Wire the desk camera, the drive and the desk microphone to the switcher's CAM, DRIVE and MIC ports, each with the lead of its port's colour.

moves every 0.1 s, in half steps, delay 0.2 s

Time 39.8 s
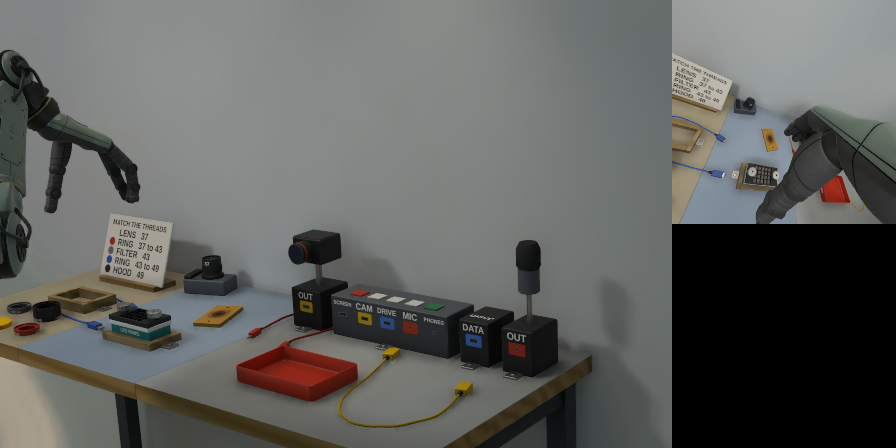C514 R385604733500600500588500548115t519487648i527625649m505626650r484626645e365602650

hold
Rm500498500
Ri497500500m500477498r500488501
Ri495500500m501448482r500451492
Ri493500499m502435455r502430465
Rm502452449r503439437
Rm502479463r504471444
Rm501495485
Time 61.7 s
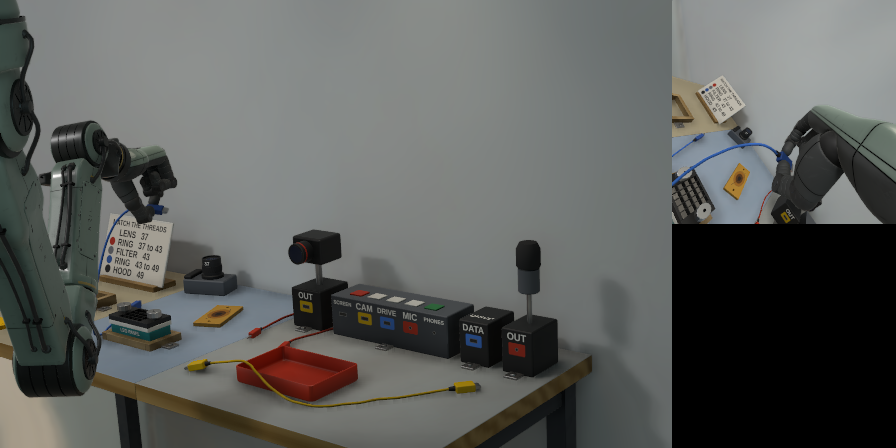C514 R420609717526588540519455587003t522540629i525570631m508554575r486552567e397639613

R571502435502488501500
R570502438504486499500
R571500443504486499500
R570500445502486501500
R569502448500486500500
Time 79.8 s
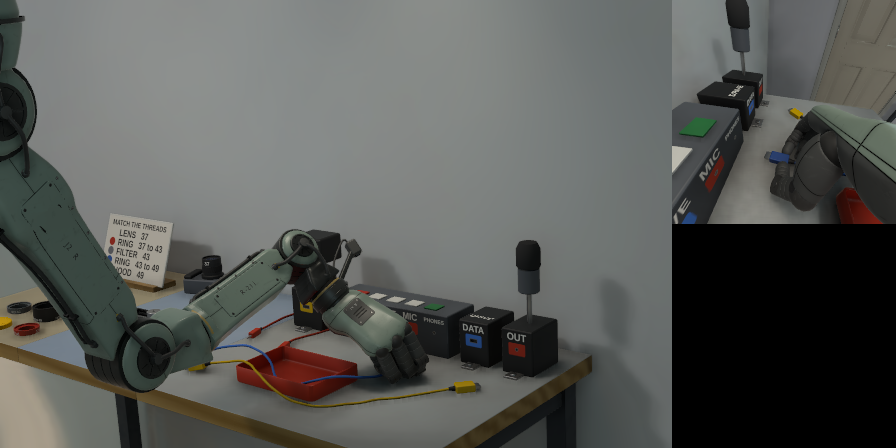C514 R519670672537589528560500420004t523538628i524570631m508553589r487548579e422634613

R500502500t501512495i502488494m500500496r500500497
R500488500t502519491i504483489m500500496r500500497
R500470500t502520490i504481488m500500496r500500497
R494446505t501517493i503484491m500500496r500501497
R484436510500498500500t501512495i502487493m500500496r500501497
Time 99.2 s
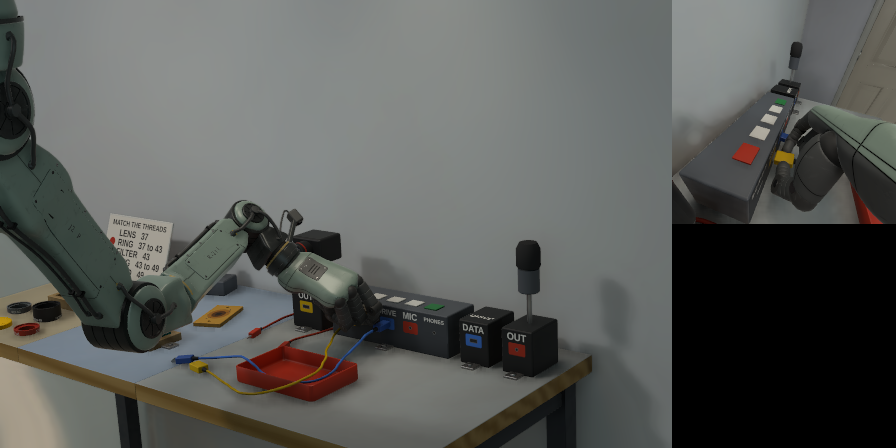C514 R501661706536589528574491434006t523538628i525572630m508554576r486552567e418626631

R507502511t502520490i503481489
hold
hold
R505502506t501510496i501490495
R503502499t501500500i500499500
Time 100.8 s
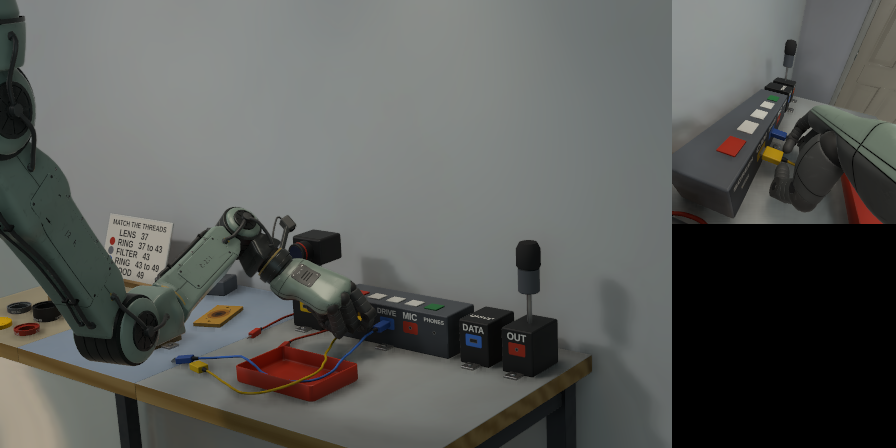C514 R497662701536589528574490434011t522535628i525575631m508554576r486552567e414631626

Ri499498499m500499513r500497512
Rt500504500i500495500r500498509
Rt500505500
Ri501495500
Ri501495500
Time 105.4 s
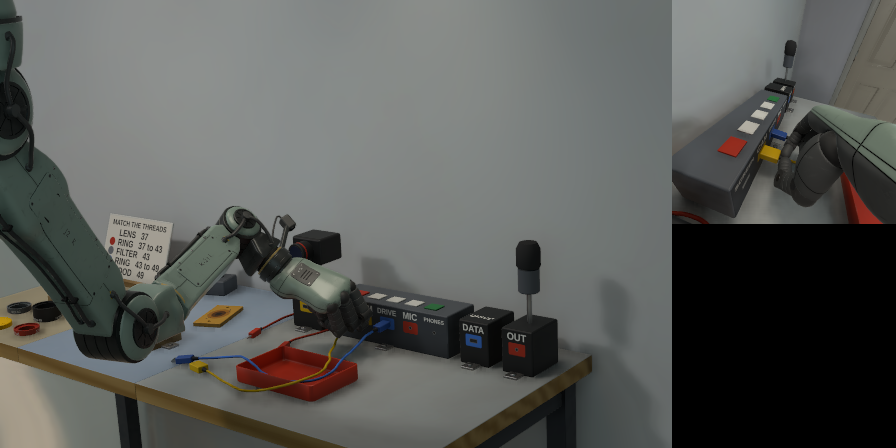C514 R498662702537589528574490433000t522546628i525563631m508554576r487552567e415630627

hold
R502502501496500499500
R502502501495500494500t503513492i503488491m500500502r500499503
R501502503492500491500t501500498i500503497m500499504r500497507
R501500503488500490500t500490502i498514500m499498511r500499509
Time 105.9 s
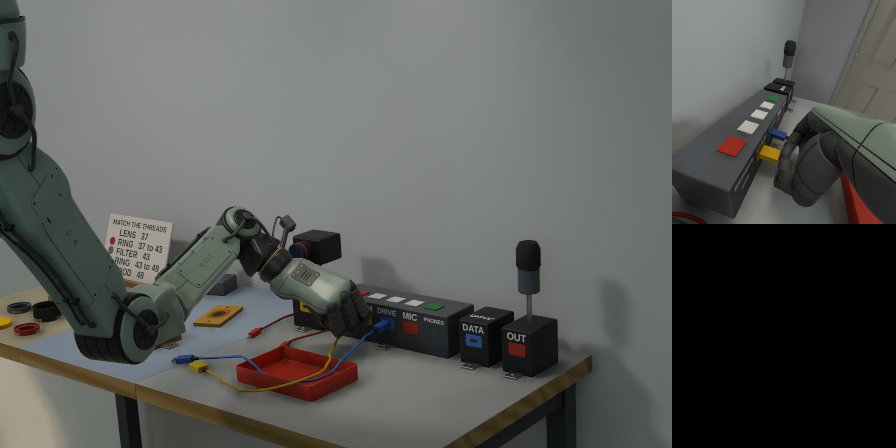C514 R498662702538589526573488433000t522546628i525563631m508554576r487552567e415629628

R499498502489500488500t500488503i498515501m500499507r500499507
R497498501491500489500t500487503i498514501r500499506
Rt501493500i500505500m500500503
R500500500499500497500t500499499i500501500m500500505r500499503
Rt500502499i500498500
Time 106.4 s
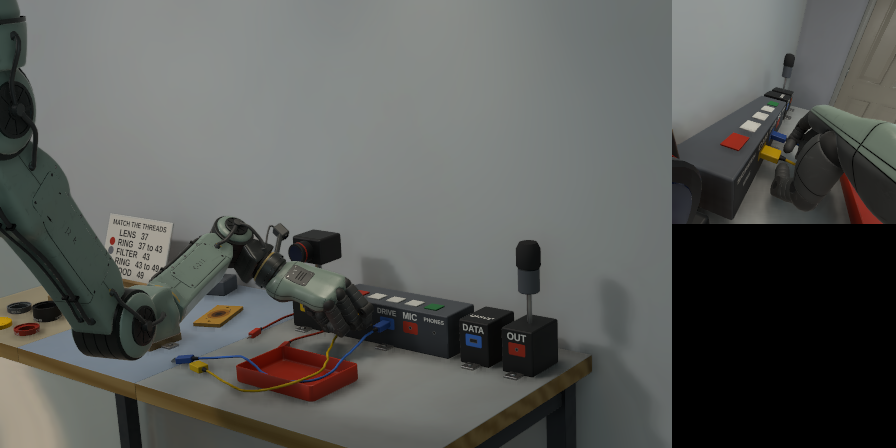C514 R498662702546587518572476435014t522533630i523579630m508553585r487549578e413628630

hold
R499498497
R491484495
R482468492499498502500
R474458490499488502500t500501499i500499499m500500499r500500499
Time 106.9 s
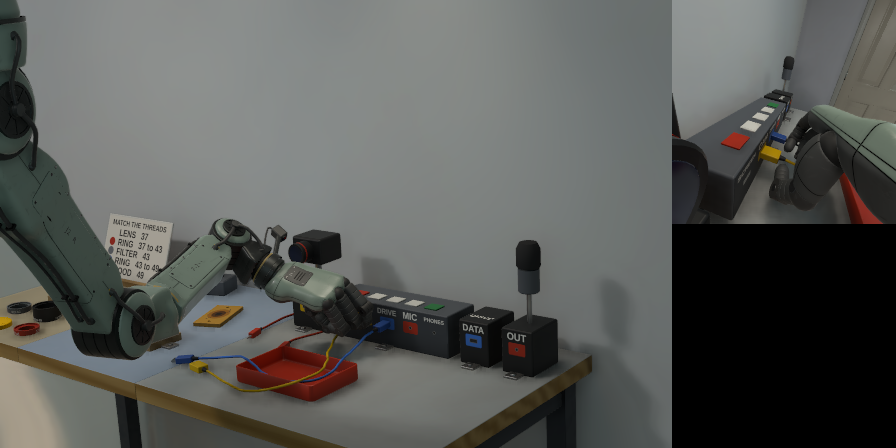C514 R498661702547587518571475435012t522534629i523578630m508553590r487548580e413629629

R471458486497480501500t501503498i501496498m500500497r500500497
R475472486497472503500t500499500i500500501m499500500r500501500
R482488490496466505500t500502500i500498500m499500500r500500499
R487496489496464505500t500499501i500502501m500500502r500500502
R487496489496464505500i500501500
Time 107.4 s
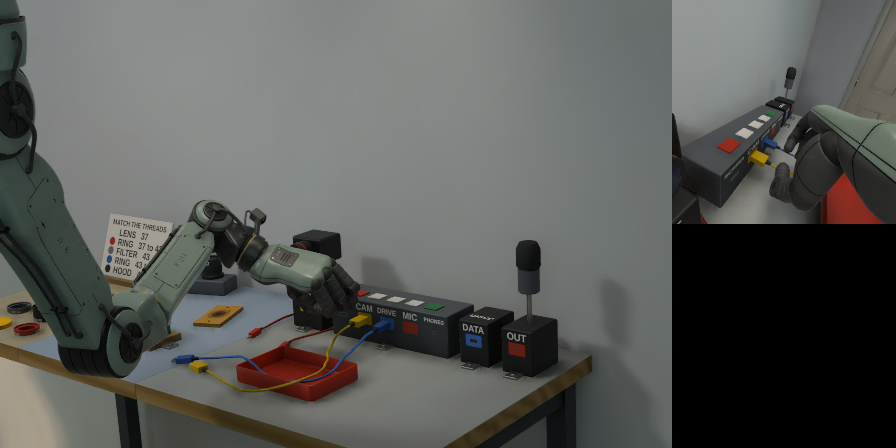C514 R491652699541588524583476449010t522535628i524577630m508553588r487549579e409635619

R487494489497466503500
R486494491497466503500
R486496491495464503500
R486496491495464503500
R486494491495464503500
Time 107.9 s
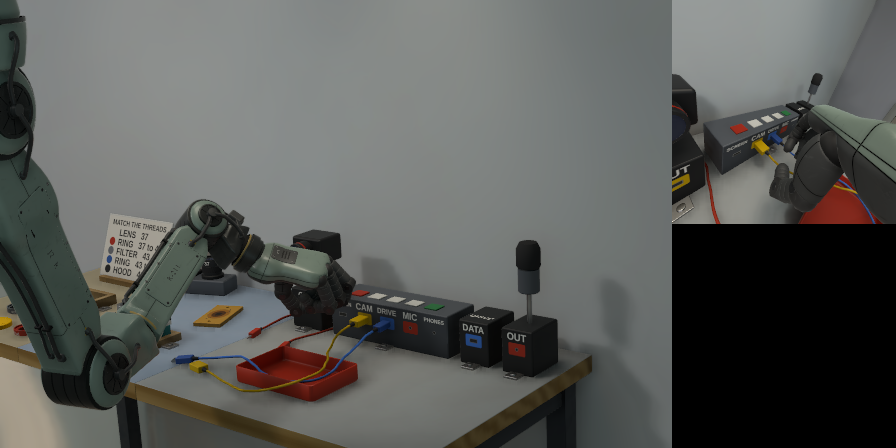C514 R486651696527591532596478481011t522535629i524578630m508553590r487548580e406640607

R486494491495464503500
R486496491495466503500
R487496494496466501500
R487496494496464501500
R487496494496464501500
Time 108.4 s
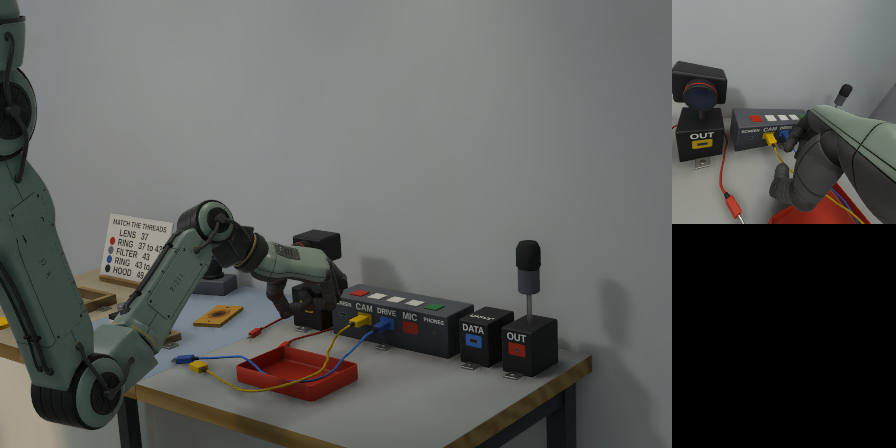C514 R481649694514593534597480516011t522535629i524578630m508553590r487548580e405642600

R487498494496464501500
R489498496496464501500
R490498499496464501500
R489500501496464501500
R489502501496464501500
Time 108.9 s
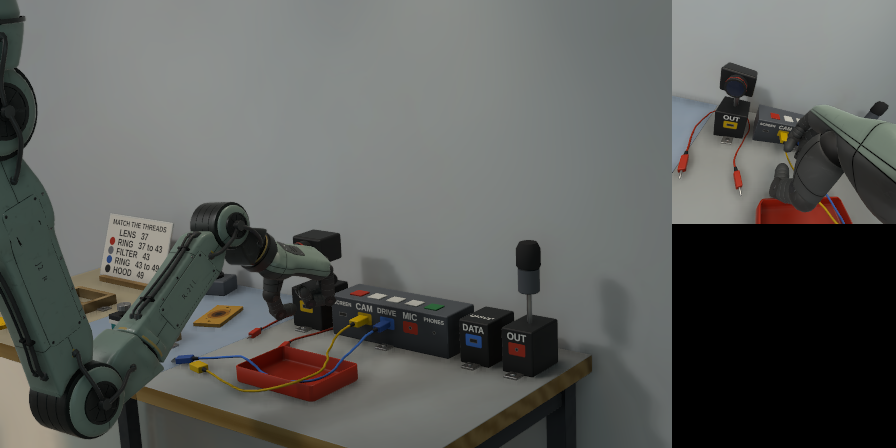C514 R477649693502595532585482549011t522535629i524578630m508553590r487548580e407643597

R491502501496464499500
R493502502498464499500
R492502504497464501500
R492502506497464501500
R494504506498464499500
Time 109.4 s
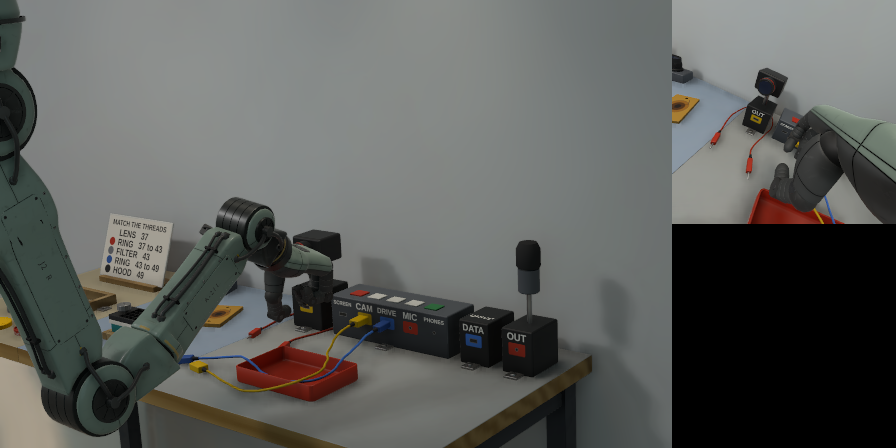C514 R474649693492596528563483576011t522535629i524578630m508553590r487548580e412642598

R494506506498464499500
R493506508498462499500
R494506511498462499500
R494506511498464499500
R495506509497464501500
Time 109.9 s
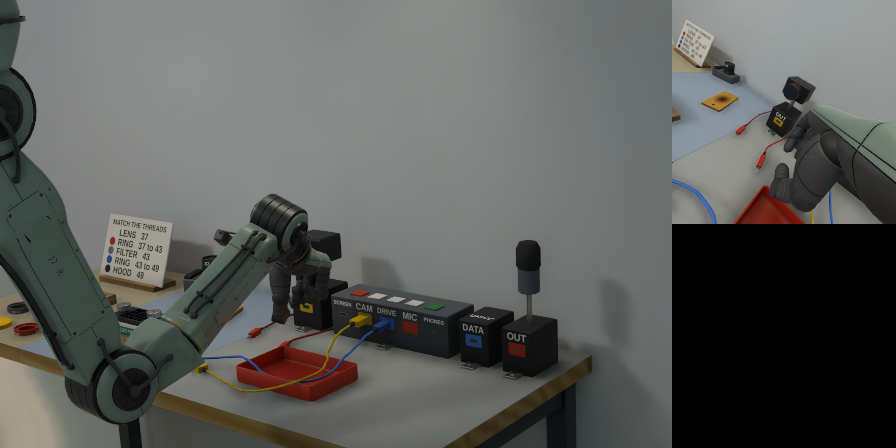C514 R472651695484596521531485594011t522535629i524578630m508553590r487548580e420638603

R495506509497464501500
R494506511498464499500
R494506511499464497500
R493506510498464499500
R493506510498464499500
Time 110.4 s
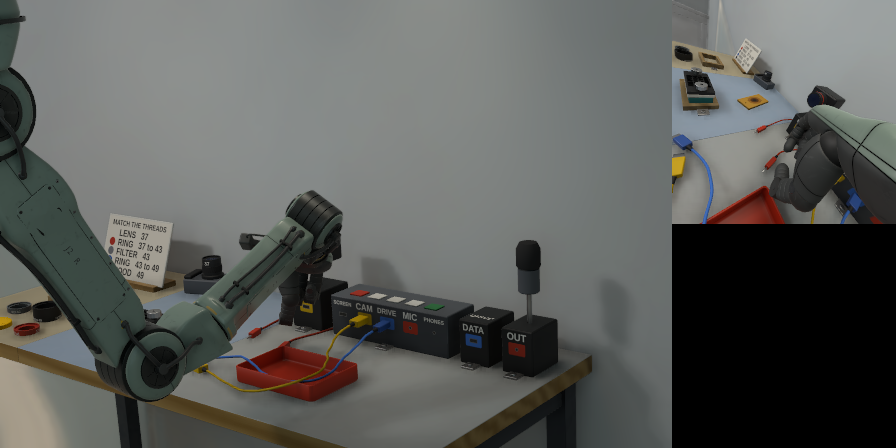C514 R470653698478597512497487599011t522535629i524578630m508553590r487548580e429633609

R494506511500462500500
R493506510500462500500
R493506510499464497500
R493506510499464497500
R493506510499464497500
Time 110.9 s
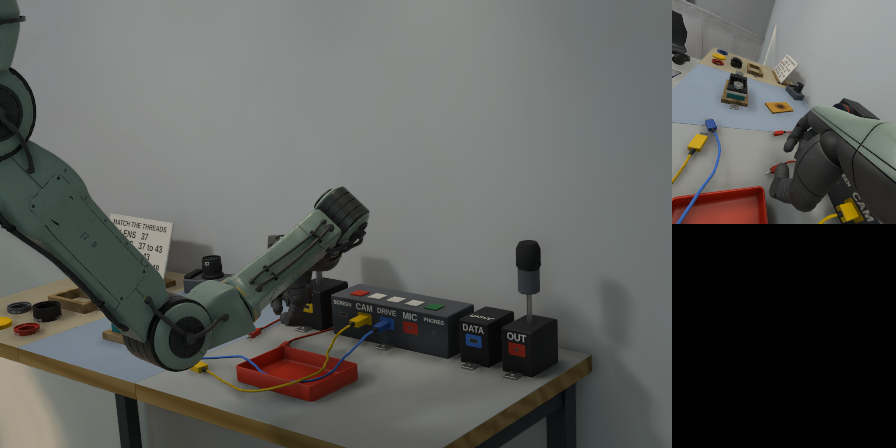C514 R468655700476597503462488591011t522535629i524578630m508553590r487548580e437625618

R494506511499464497500
R496510513497464497500
R499516516495464496500
R504524520494468494500
R510530522493474489500
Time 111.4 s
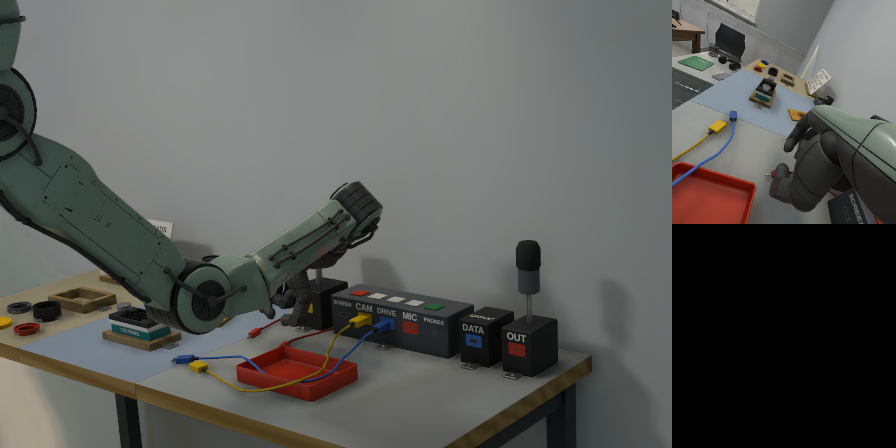C514 R466657703480598493432491573011t522535629i524578630m508553590r487548580e443614630

R510528520493480489500
R508520513494488492500
R505510506
R500502500501498498500
hold
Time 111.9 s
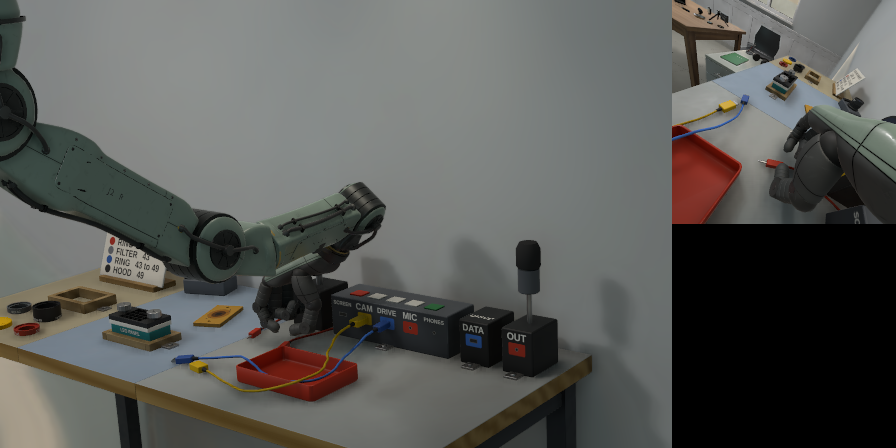C514 R469664707489598484418500558011t522535629i524578630m508553590r487548580e446603639

hold
R500514500
R497528501500498500500
R497528501
R500522500
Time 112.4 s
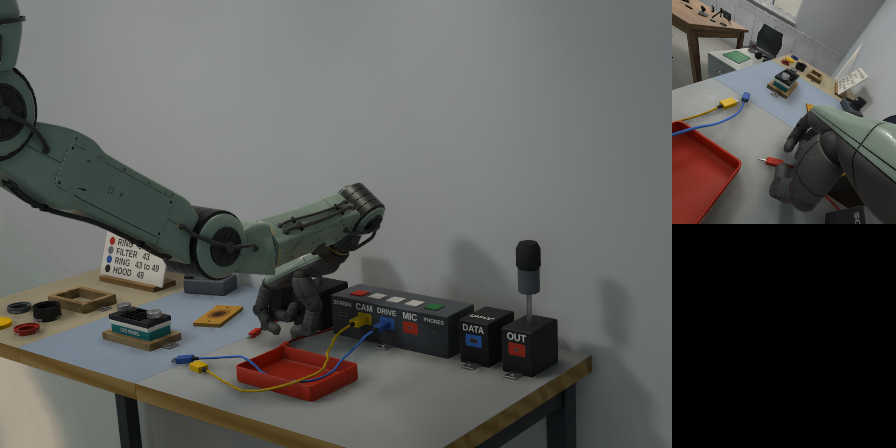C514 R469666707489598484418500557011t522535629i524578630m508553590r487548580e446603639

R500512500
hold
hold
R501504498t500503500i500497500
R499504497t500505500i500495500
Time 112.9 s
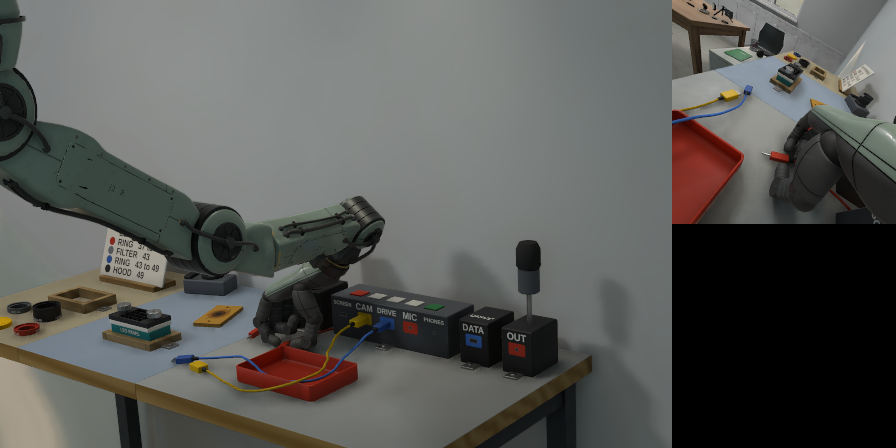C514 R469670707489598484418500557011t522535628i524578630m508553590r487548580e447602640

R499504497
Ri501496501
Ri501496501
Ri501496501
Rt500501500i500495500
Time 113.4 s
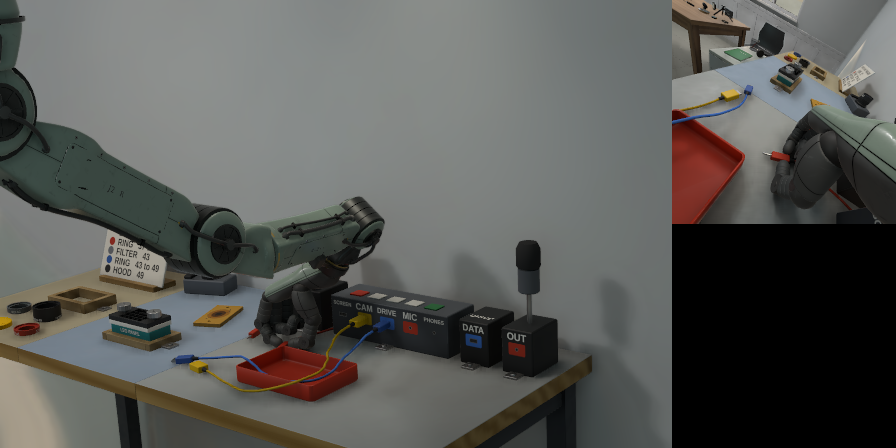C514 R468670707489598484418500557003t523540628i524572630m508553590r487548580e447603640

R501506498t500503500i500495500
Ri500498500
Rt500502499i500498499m500500499r500500499
R500506500t500506497i501494496m500499496r500500496
Rt501509496i502491495
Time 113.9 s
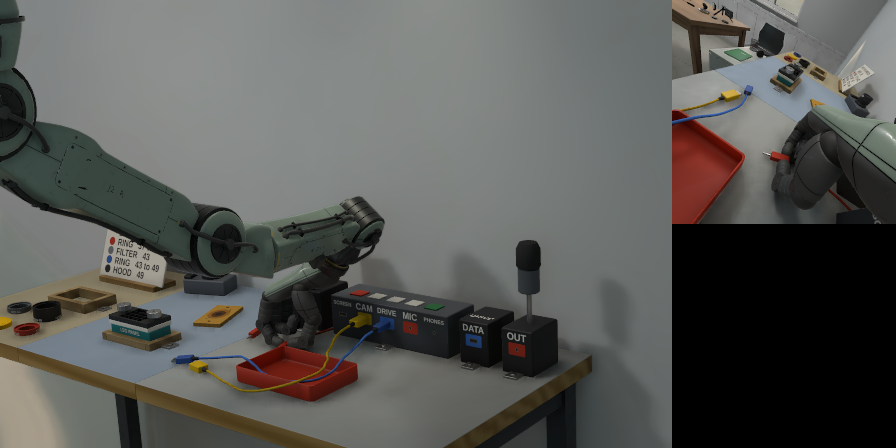C514 R468670707489598484418500557000t523541628i525568631m508553590r487548580e447602640

Rt501508497m500500496r500500496
R501502498t501510496i502490495m500500496r500500497
R501490498t501516493i503484492m500500496r500500497
R501472498t501518490i503482489m500500496r500500497
R502450492506504506500t501517492i503483491m500500496r500501497
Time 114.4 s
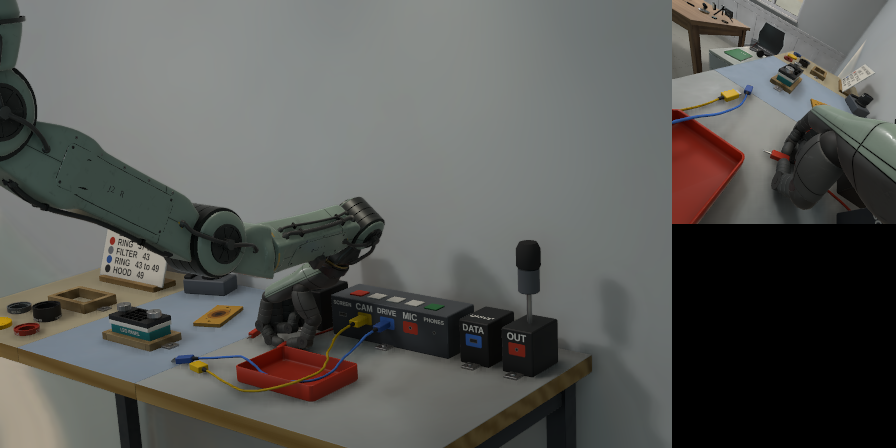C514 R468670707489598484418500557000t523542628i524568630m508552583r487549574e446603639

R504438482513510512500t501513494i503487493m500500496r500501497
R506432475520516515500t501510495i502489494m500500496r500501497
R510428474524518518500t501512494i501486492r500501497
R515420486524518516500t501514492i500485490m500501498
R522410503525518512500t502517491i501483489r500501498
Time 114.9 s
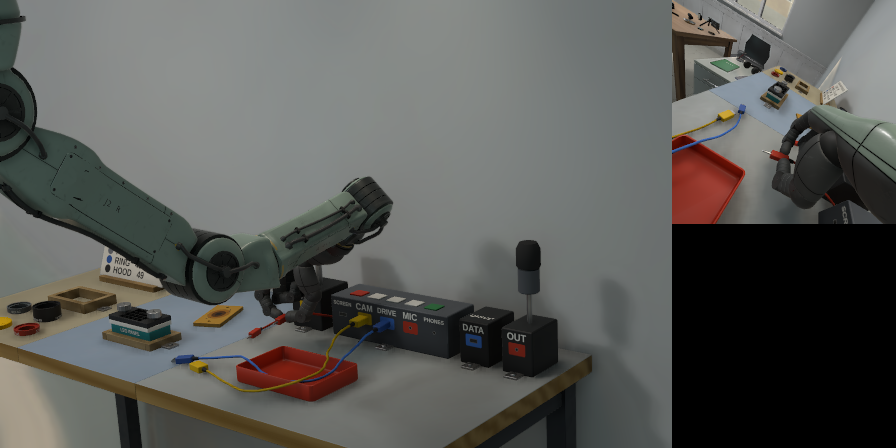C514 R469652703479598500425483564000t523543628i528567631m508552577r487550569e446612629

R527404515524518510500t502519490i499482488m500502499r500502499
R531404520523518507500t502520489i502481487
R536406530520516502500
R540412540517516499500t503520489
R544422552512514495500
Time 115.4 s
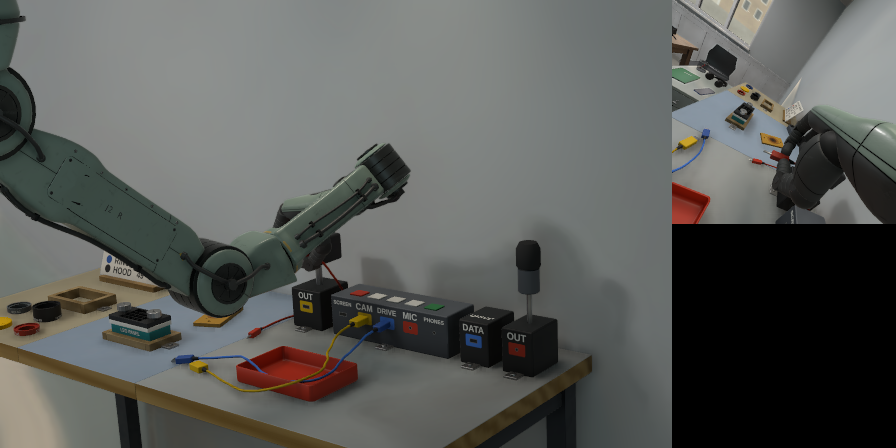C514 R477627709475593525437464569000t522543628i525567631m508554576r487552567e451611625

R550432562506512489500
R552438569502512486500
R549442570500512485500
R525450573500516485500
R496458578500518487500
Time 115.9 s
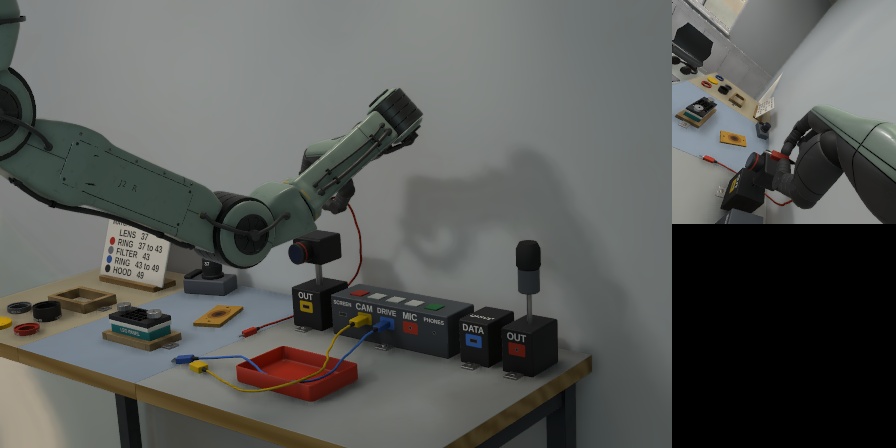C514 R491608726486594532443466575000t522543628i525567631m508554576r487552567e459593635

R466472575501520492500
R444484564501522496500
R431492553501522498500
R427494544500524500500
R429498526501528504500
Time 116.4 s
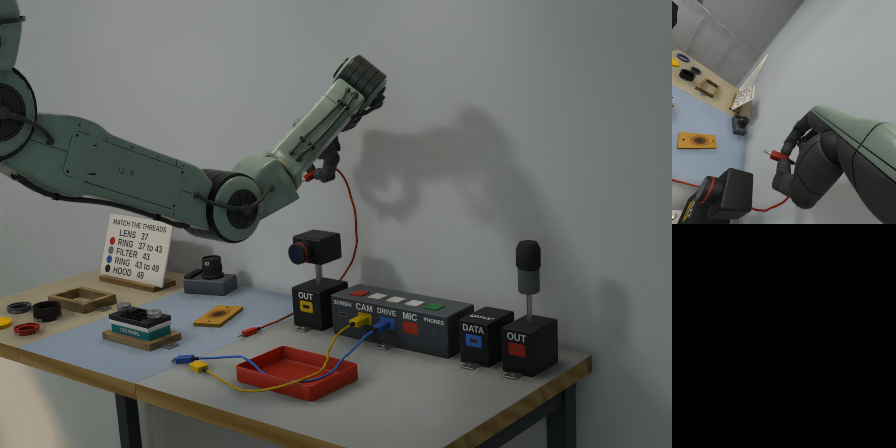C514 R481601745498594533456470584000t522543628i525567631m508554576r487552567e450593644

R435504507499532508500
R442506490499532508500
R450508478499530510500
R455508471501530511500
R455508471501530511500
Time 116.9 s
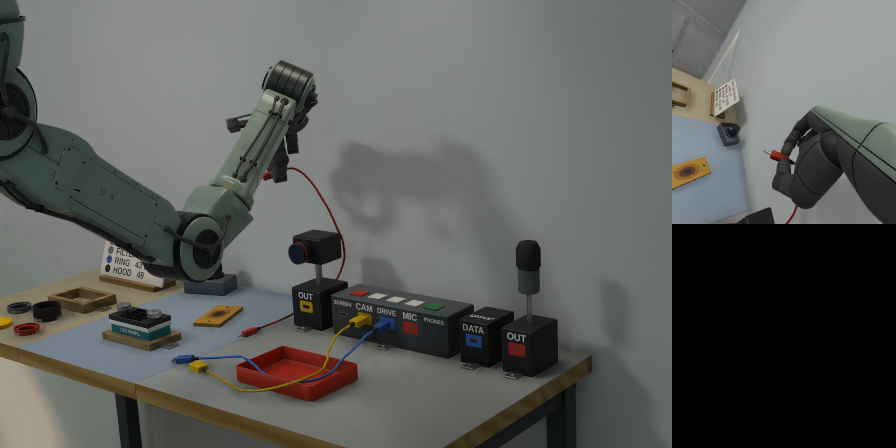C514 R465602746501595532485468594000t522543628i525567631m508554576r487552568e435608643

R455510471501530511500
R455510471501530511500
R457508471501528509500
R462506473501524509500
R471506480502518507500
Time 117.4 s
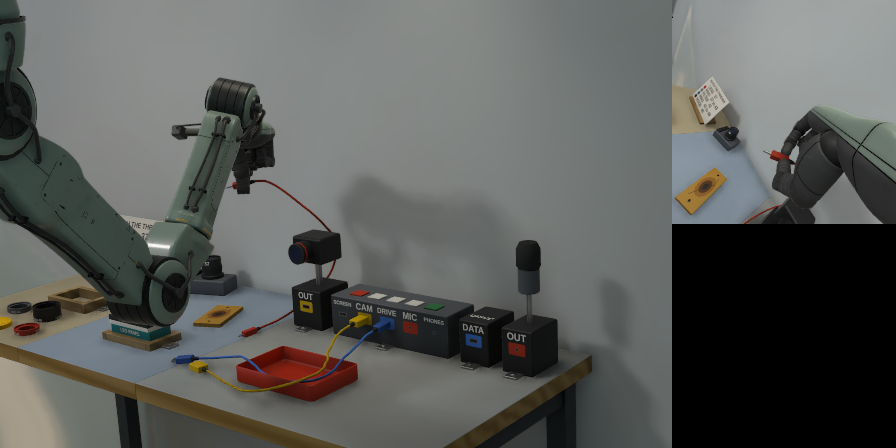C514 R452604737501594534516466593000t522543628i525567631m508554576r487552568e423621636

R479506487501514504500
R490502493
hold
R500500500500500500500
hold
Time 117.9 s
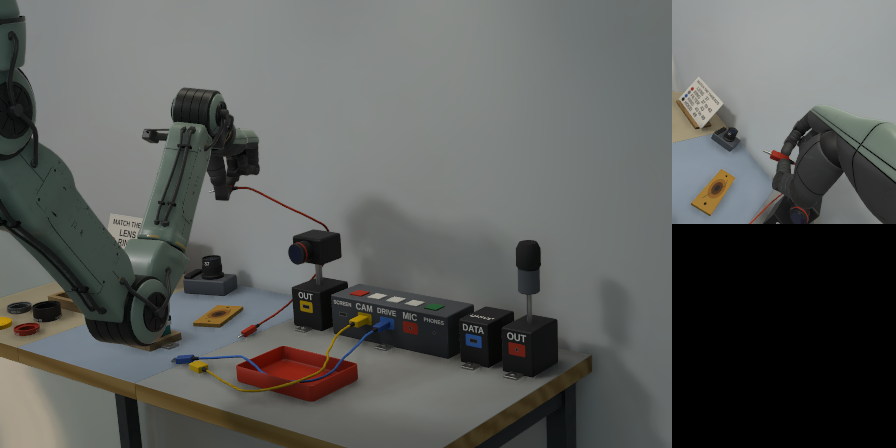C514 R447605734501594535527466590000t522543628i525567631m508554576r487552568e418625633

hold
hold
hold
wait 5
R488498513
R474494529
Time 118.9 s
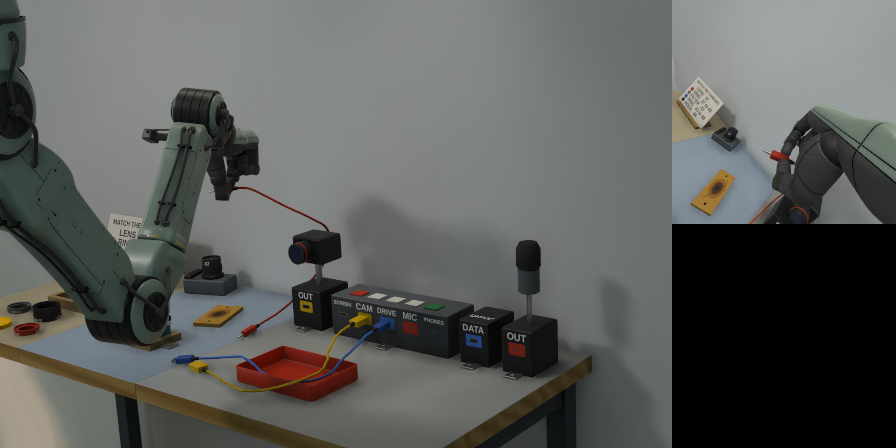C514 R447605734501594535527466590000t522543628i525567631m508554576r487552568e418625633

R455490549
R441490561500502500500
R427494544502508501500
R420502512503516503500
R435512460507524504500
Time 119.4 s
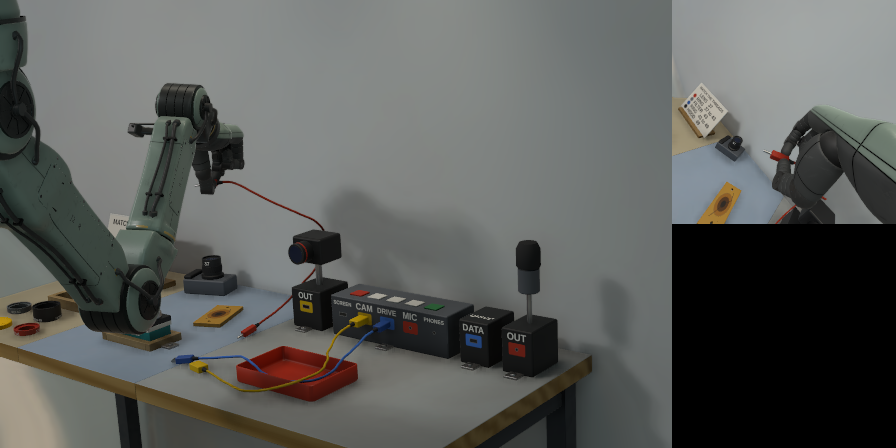C514 R436603745501594535528466590000t522543628i525567631m508554576r487552568e411622640

R457522417507526504500
R473526405505526504500
R481524414505524504500
R485520434503518503500
R491514457501512503500
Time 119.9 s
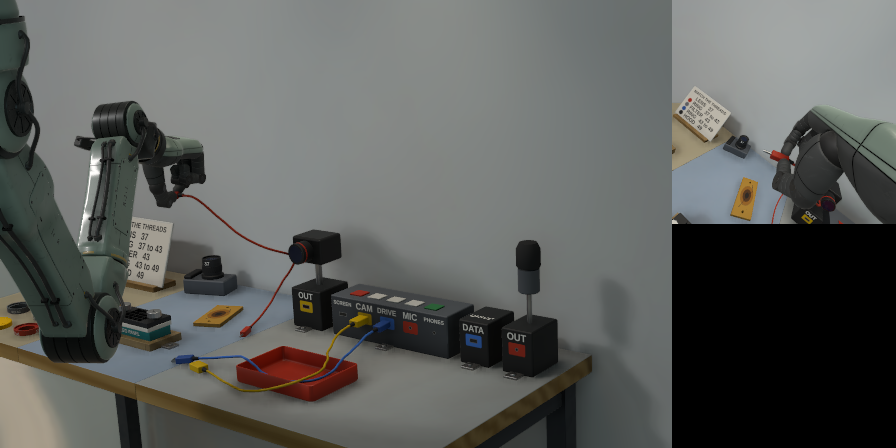C514 R423608730506592539549463579000t522543628i525567631m508554576r487552568e398634625

R497506478
hold
hold
hold
hold
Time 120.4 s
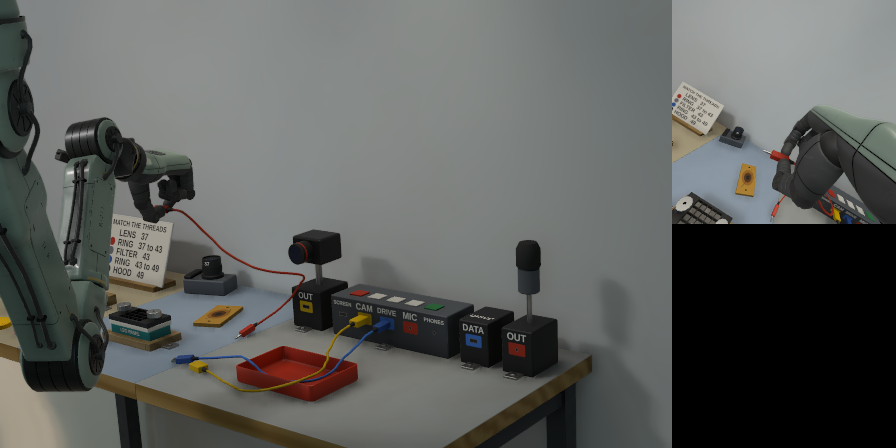C514 R421610722508591540555462574000t522543628i525567631m508554576r487552568e397636620

hold
hold
hold
hold
hold
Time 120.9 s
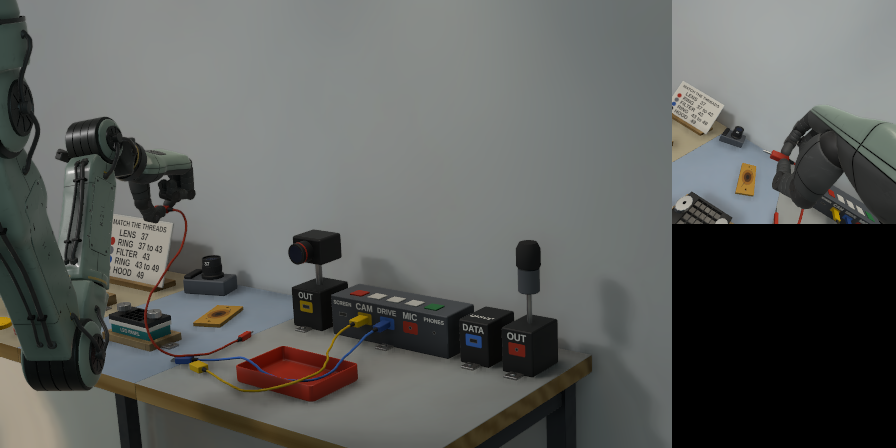C514 R421610722508591540555463575000t522543628i525567631m508554576r487552568e397636620

R500500500
hold
hold
hold
R514502490497506501500
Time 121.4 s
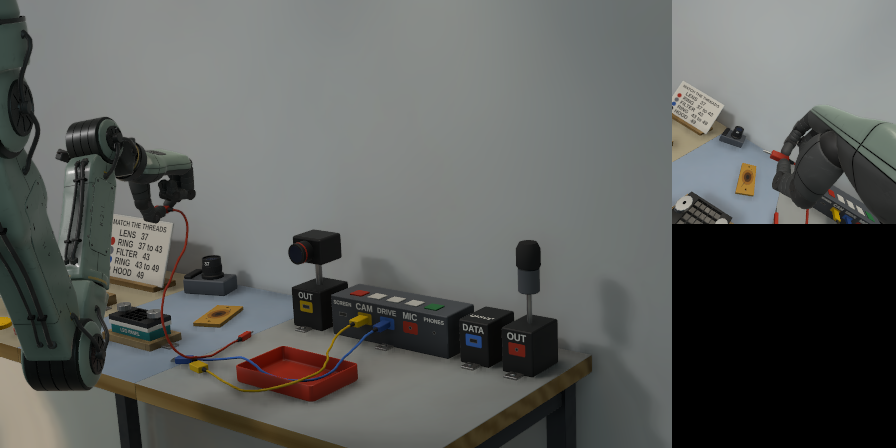C514 R421610722508591540555463575000t522543628i525567631m508554576r487552568e397636620

R530502478497512501500
R549502463497520501500t504519489i504480486
R564504451495526503500
R575506444494530505500
R581506442494532505500
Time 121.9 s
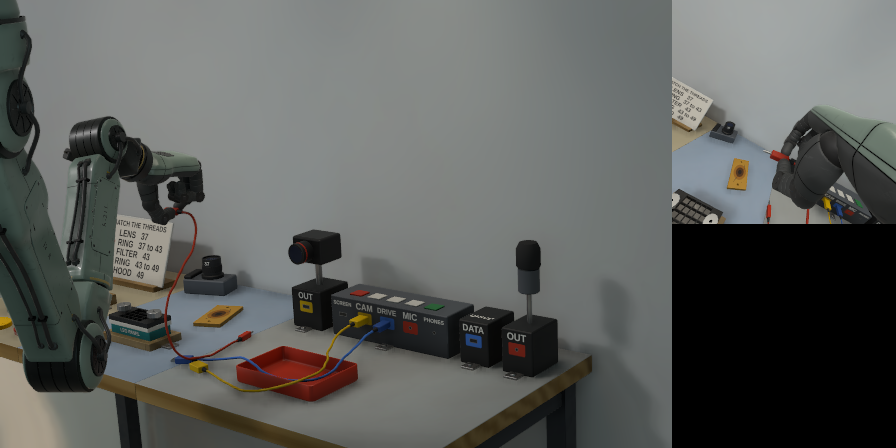C514 R429611716511592537564465568000t523543628i525567631m508554576r487552568e399637619

R584506441494532505500
R584506441492534504500
R583506438492534504500
R582506440494534505500
R582508440496534505500
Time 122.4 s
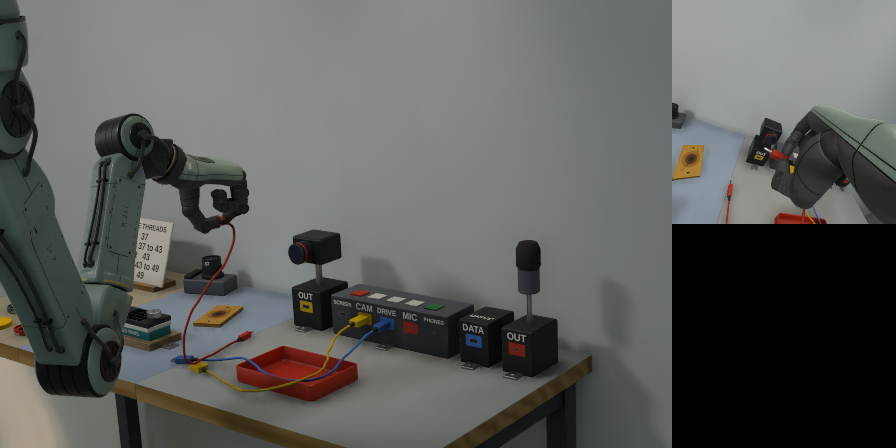C514 R452613699516595528583472547000t524542629i524567631m508554576r487552568e405637617

R582512440496532505500
R584514441494532505500
R584516441494534505500
R582520440496534505500
R580522439498534506500
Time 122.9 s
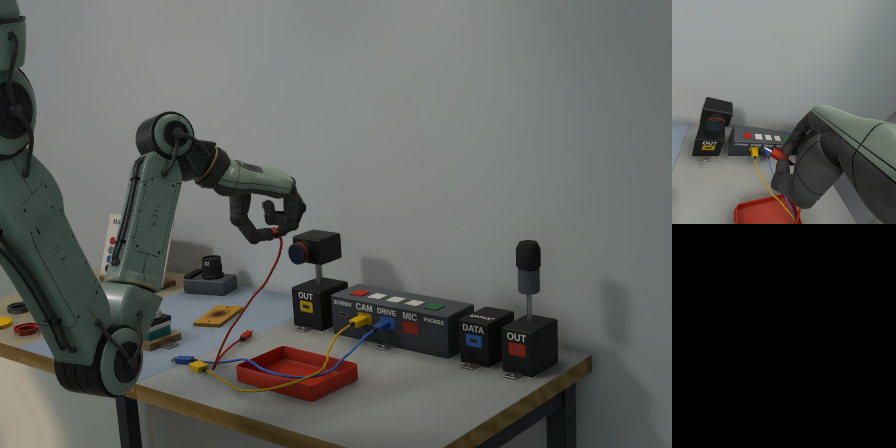C514 R475616682518597519596478520000t524542629i524567631m508554576r487552568e413636615

R580522439498532506500
R580522439498532506500
R582524440498534506500
R581528442498534506500
R583532444498532506500
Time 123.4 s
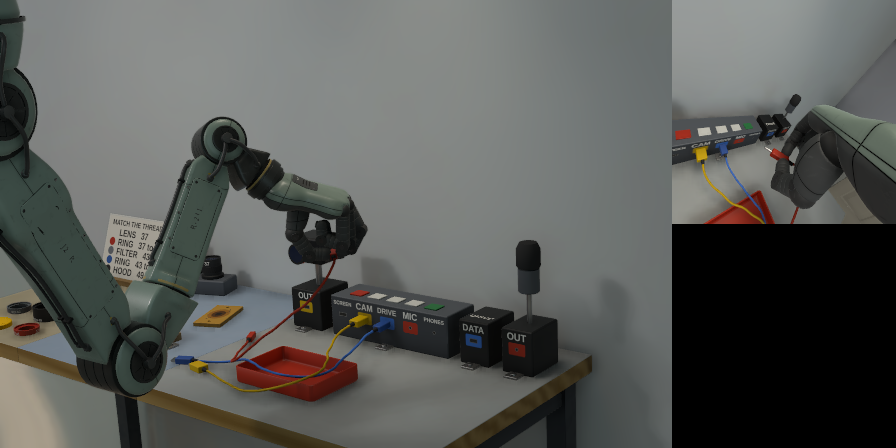C514 R498622665516598512598485489000t524542629i525567631m508554576r487552568e422635612

R582538448500532506500
R580544452500534506500
R579550456501534504500
R577556462501532504500
R575560469503532505500
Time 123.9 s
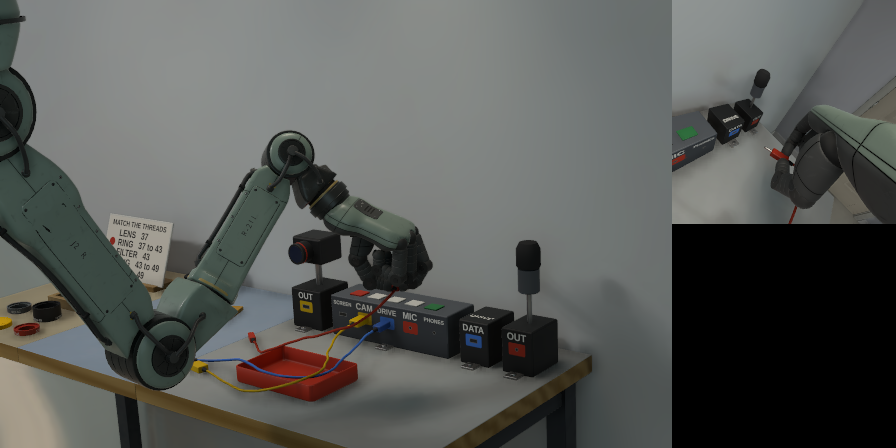C514 R520633650512599507591492458000t524542629i525567631m508554576r487552568e432631610

R574562477503532505500
R571564487503530503500
R563562499503526503500
R555558511503524503500
R551546525502518501500t501520489
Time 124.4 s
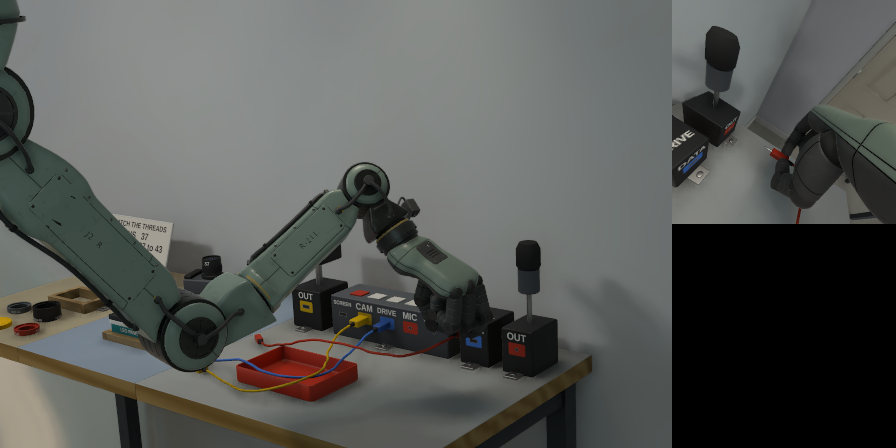C514 R540651643508599506574498433000t524542629i525567631m508554576r487552568e444624612

R547534536500510500500
R537520537501504498500
R525510533
R514504523503500499500
hold
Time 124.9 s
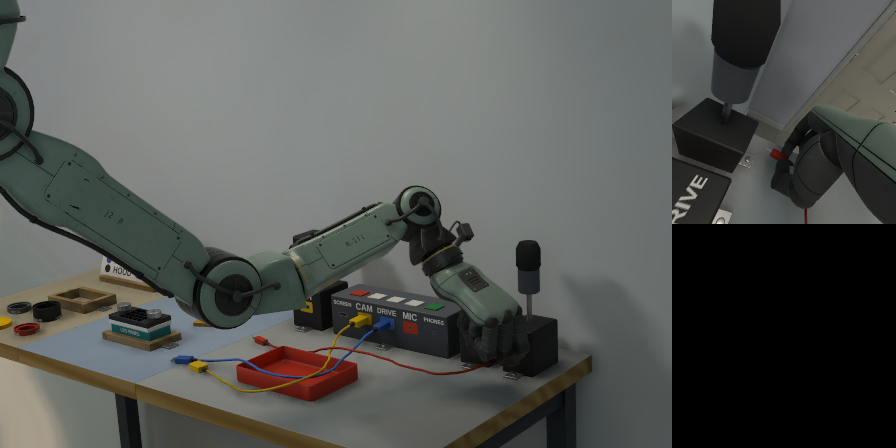C514 R553661649507600506566500425000t524542629i525567631m508554576r487552568e455612619

Rt501519490
Rt500515492i503484489m500500499r499500499
Rt500510495i503488492m500500498r499501498
Rt500508496i502490494m500500499r500500499
hold
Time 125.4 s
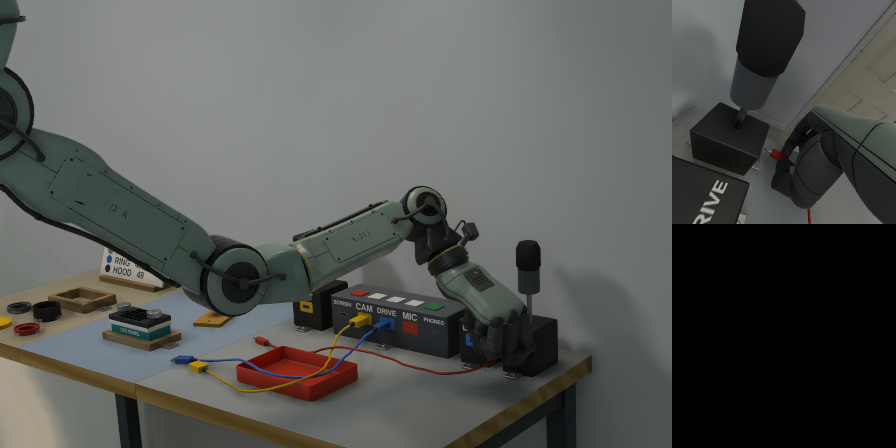C514 R554661651508599507566500424000t523543629i526567631m508554575r486552567e455611620

Rm500500501
hold
hold
R501498503
R503498505497498501500
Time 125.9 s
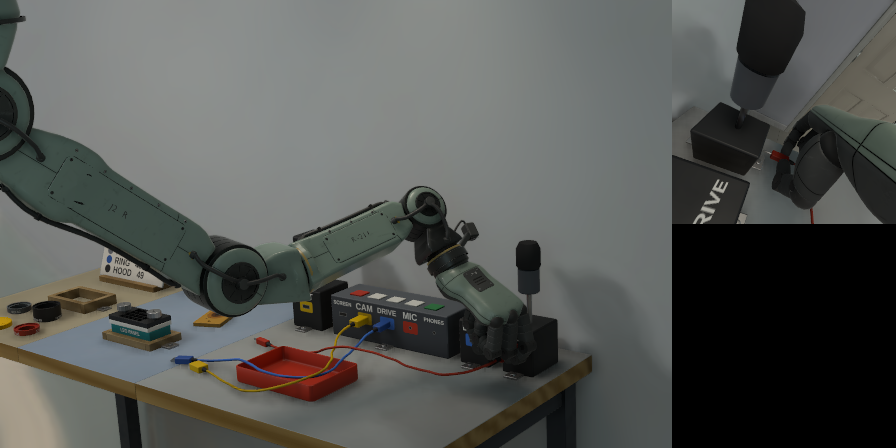C514 R554661652508599507566500425000t523542628i526567631m508554575r486552566e455611620

R503498505
R505500506
R505500506
R505500506
R503500505
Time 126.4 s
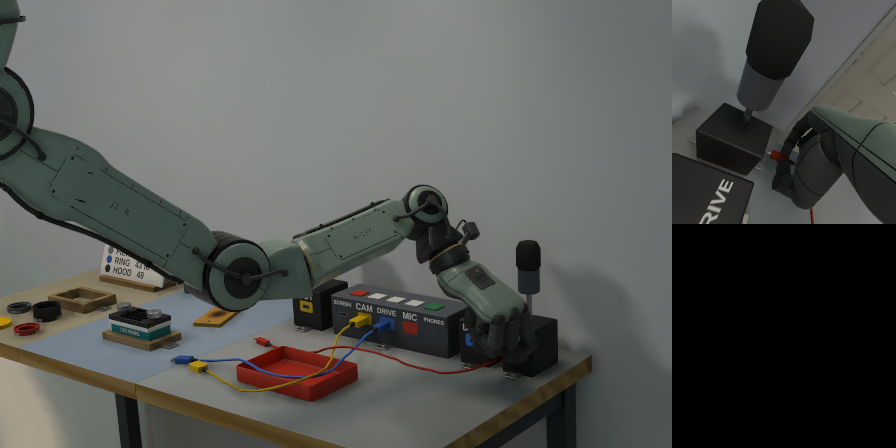C514 R555661653507600506566500425000t523542628i526567631m508554575r486552566e456609621

R503500505
R505500506
R505500506t501509496i501490494r500500501
Rt502511495i502488492
R503500505t502514494i502486491
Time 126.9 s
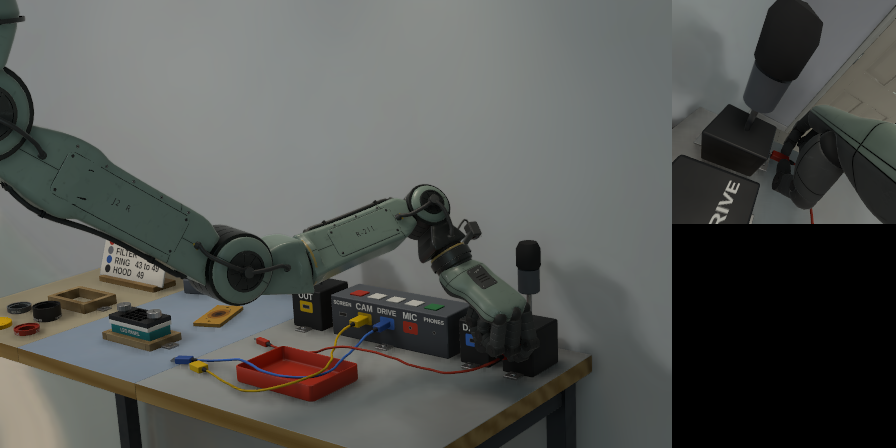C514 R556661654507600506566500425000t522542628i526567631m508554575r486552566e457607622

Rt503516493i502484490
Rt503517491i500483488
Rt504519490i501481487
hold
hold
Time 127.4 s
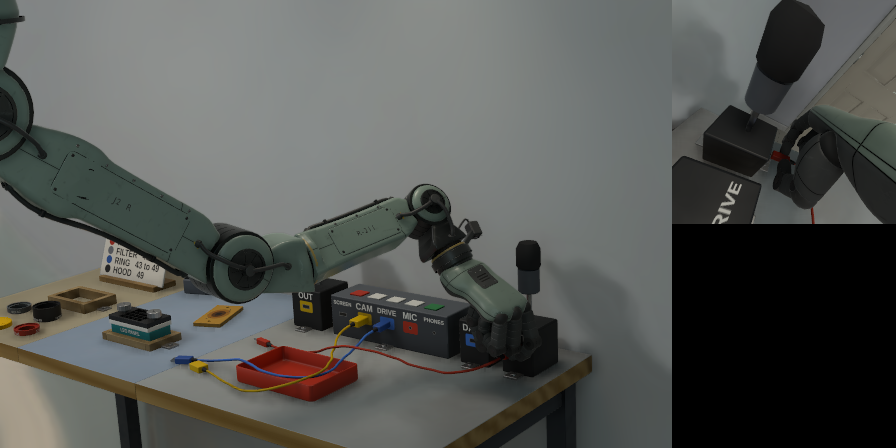C514 R556661654507600506566500425000t521543628i526567631m508554575r486552567e457607622

Rt505520489
hold
R503500503
R505500504
R505500506
R506502508
